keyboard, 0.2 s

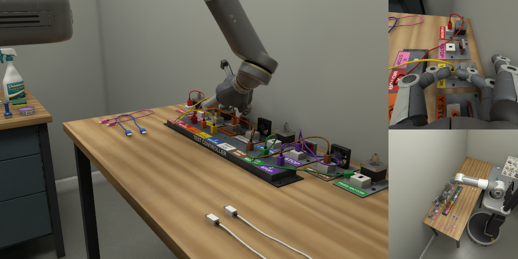R 77 325 1193, -32 60 73, 89 -6 44, 8, tips 0 -18 158, 30 95 177, 0 14 161, -30 95 176. Base. Camera 378, 0 31 95, 100 1 0

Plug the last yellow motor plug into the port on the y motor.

> d1 f1 s1 i1 q2 j2 x8 thumb 0 10 -8 index 0 2 -2 middle 0 -14 -15 ring 0 3 -1
